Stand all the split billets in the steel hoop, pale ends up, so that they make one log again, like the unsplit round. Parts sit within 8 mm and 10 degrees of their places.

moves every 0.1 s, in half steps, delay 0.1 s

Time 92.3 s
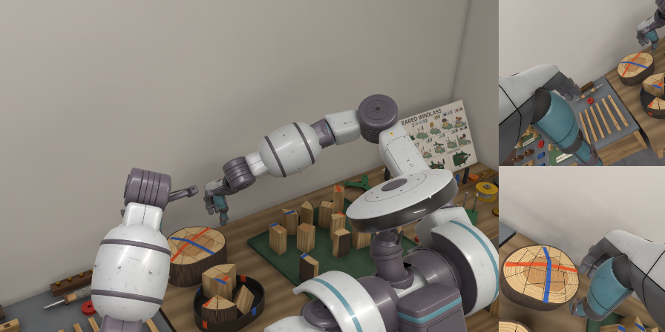C531 R475781636500600502451498587051t521522653i529594654m506594654e597690628 L440715517500600499552499415119t521514652i530370654m506370654e444735408

R431510510500466500500t500495500i500505500m500505500
R398518516498450500500m500504500e450554505
R381524519500442500500e438568503
R377528519500438502500e435582503
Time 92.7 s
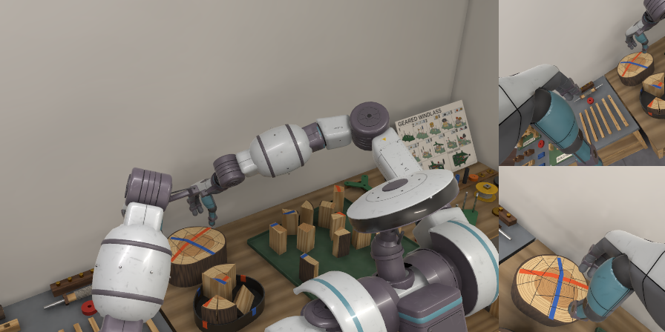C531 R460783638500600502430499572060t521518653i530598654m506598654e591696629 L441715517500600499552499415119t521514652i530370654m506370654e444735408

R383532518499440504500e433592500
R403548517499444504500e441602500
R423566513501446504500e447610499
R446574509501454504500e460606499
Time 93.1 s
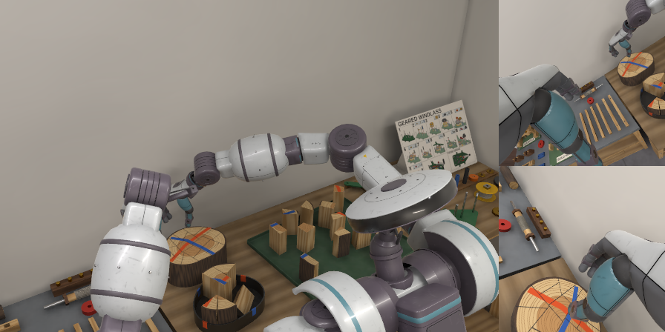C531 R438791641500600501407500537061t521518653i530599654m506598654e577715629 L440715517500600499552499415119t521514652i530370654m506370654e444735409

R464568506499464504500e472586497
R481540505499478504500e486548498
R493516503e496520499
Re500506502
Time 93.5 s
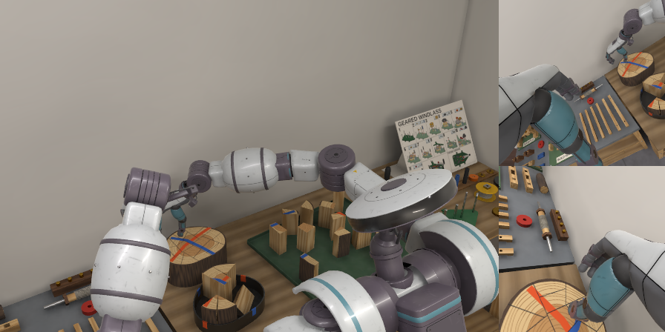C531 R431803643499600501401499515061t521518653i530599654m506598654e570732628 L440716517500600499552499415119t521514652i530370654m506370654e444735408

hold
hold
hold
R498502500
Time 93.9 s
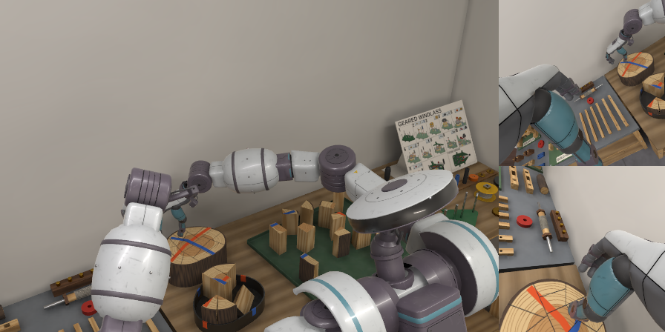C531 R431802643498600501401498516061t521518653i530599654m506598654e570733628 L440715517500600499552499415119t521514652i530370654m506370654e444735408

R496502499
hold
hold
R500500500
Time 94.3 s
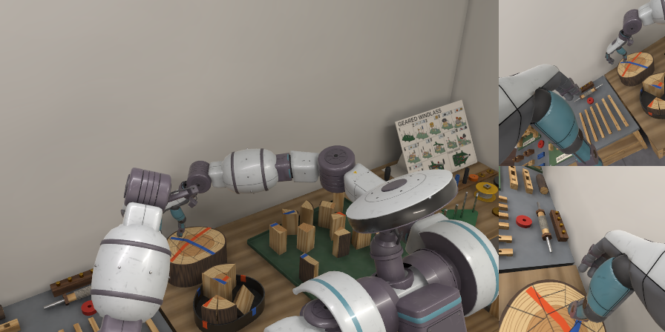C531 R431803642498600501401498516061t521518653i530599654m506598654e569733628 L440715517500600499552499415119t521514652i530370654m506370654e444735408

hold
R502508500
R504528499
R505546497
R504554499500500498500
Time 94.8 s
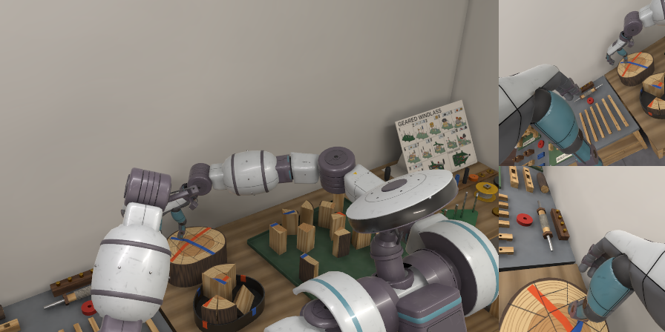C531 R431806642498600501401498516061t521518653i530599654m506598654e570734628 L440715517500600499552499415119t521514652i530370654m506370654e444735408

R502548500
R500540500
R500528498e498508498
R502522498
